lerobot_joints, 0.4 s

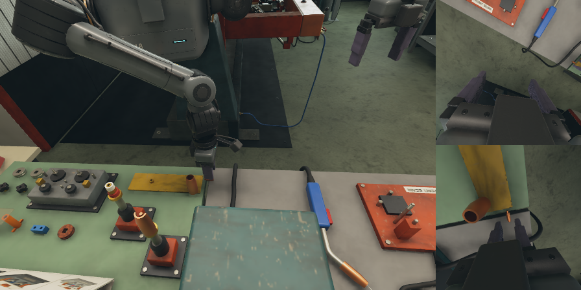R joints 103 -12 -123 92 -54 11 -59, 387 88 909, 0 0 -100, -96 30 0, 28. L joints -2 132 -2 105 -73 40 111, 375 520 1210, 0 0 -100, 0 -100 0, 94. Torso joints 454. Base. Camera 840 70 1451, -72 8 -69, 17 98 -6
{"right_j1.pos": 102.5, "right_j2.pos": -11.5, "right_j3.pos": -123.1, "right_j4.pos": 91.8, "right_j5.pos": -54.1, "right_j6.pos": 11.0, "right_j7.pos": -59.5, "right_grip.pos": 30, "left_j1.pos": -1.5, "left_j2.pos": 132.4, "left_j3.pos": -2.3, "left_j4.pos": 104.8, "left_j5.pos": -72.9, "left_j6.pos": 39.5, "left_j7.pos": 110.7, "left_grip.pos": 100, "t1.pos": 454.1, "forward.pos": 0.0, "left.pos": 0.0, "turn_left.pos": 0.0}

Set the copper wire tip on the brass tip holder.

{"right_j1.pos": 99.0, "right_j2.pos": -11.6, "right_j3.pos": -123.7, "right_j4.pos": 89.8, "right_j5.pos": -54.6, "right_j6.pos": 9.2, "right_j7.pos": -60.3, "right_grip.pos": 30, "left_j1.pos": -1.5, "left_j2.pos": 132.6, "left_j3.pos": -2.2, "left_j4.pos": 104.7, "left_j5.pos": -73.0, "left_j6.pos": 39.8, "left_j7.pos": 110.6, "left_grip.pos": 100, "t1.pos": 452.2, "forward.pos": 0.0, "left.pos": -0.1, "turn_left.pos": 0.0}
